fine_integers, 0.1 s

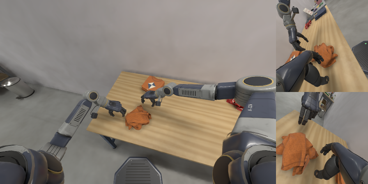R 512 -78 942, 0 0 -100, 50 87 0, 62, tips 15 9 124, 24 85 125, 6 86 125, -10 40 66, -22 39 59. L 420 143 933, 0 0 -100, -7 100 0, 53, tips 15 -15 125, 23 -84 126, 6 -82 125, -10 -40 66, -21 -39 59. Base. Head 0 49. Camera 112 0 1533, 66 0 -75, 0 -100 0
51178,-7758,94178,-8056,-30335,-6,6151,1512,901,12447,2359,8537,12527,602,8568,12517,-972,4048,6567,-2157,3925,5937,42047,14339,93269,1156,-31377,-9,5337,1533,-1503,12456,2332,-8447,12595,616,-8232,12520,-1020,-4012,6553,-2104,-3921,5929,0,0,0,-13,8509

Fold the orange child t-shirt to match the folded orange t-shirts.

51995,-6562,94111,-6989,-30588,-1,6227,1524,828,12445,2355,8559,12521,605,8585,12515,-975,4061,6560,-2094,3854,5999,40955,12642,93117,-1310,-31362,-10,6046,1533,-803,12456,2332,-8547,12495,616,-8532,12520,-1020,-4012,6653,-2104,-3921,6029,0,4,4,15,8508
